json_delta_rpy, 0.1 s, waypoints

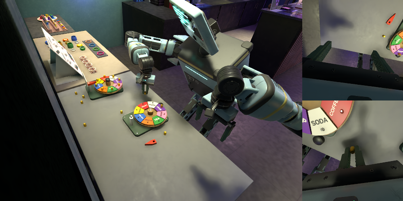R 405 -180 74, 0 0 -100, 71 -70 0, 13. L 457 328 266, 0 0 -100, 0 -100 0, 110. Base. Camera 892 523 740, -46 -60 -65, -82 58 5

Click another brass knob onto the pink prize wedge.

{"right": {"position": {"x": -1.5, "y": 50.0, "z": 10.0}, "rotation": {"roll": 0.4, "pitch": -0.2, "yaw": -0.2}, "grip": 0.05}, "left": {"position": {"x": 0.1, "y": 0.8, "z": -0.2}}, "base": {"forward": 0.1, "left": -0.3, "turn_left": 0.0}}
